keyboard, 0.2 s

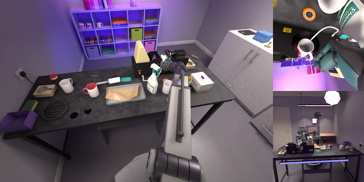R 245 531 808, 6 -11 99, -53 84 12, 0, tips 17 36 122, 21 46 118, 5 41 119, -7 28 63, -17 31 56. Base. Camera 757, 0 75 67, 100 0 0

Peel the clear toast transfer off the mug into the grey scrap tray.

> a15 r46 w8 i1 q3 l11 thumb 0 -1 1 index 0 -1 0
